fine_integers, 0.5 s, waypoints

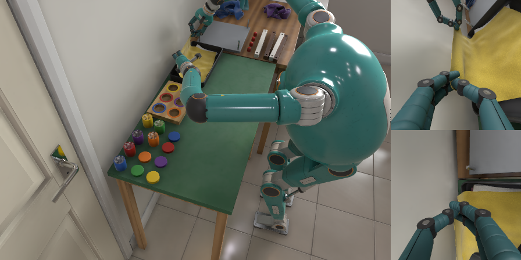R 642 -315 112, 48 1 -88, -88 -1 -48, 0, tips 0 -1 144, 12 -4 144, -12 2 147. L 642 -111 103, 55 -77 -33, -52 0 -86, 0, tips 0 -2 141, 12 -1 145, -12 -3 146. Base. Camera 181 1010 1009, 21 -62 -76, -94 -33 1
64211,-31473,11197,-19493,19349,-4888,0,0,-72,14431,1152,-381,14386,-1151,181,14661,64166,-11131,10258,-12459,21440,-17508,0,0,-182,14063,1151,-101,14477,-1152,-314,14596,0,0,0

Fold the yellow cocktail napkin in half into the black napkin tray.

61177,-31619,9703,-19599,19441,-4773,0,0,2788,12299,1152,-2285,13107,-1152,-2420,13046,61506,-10999,9572,-12435,21404,-17489,0,0,-2321,12502,1151,1897,13257,-1151,1934,13228,-5,1,2
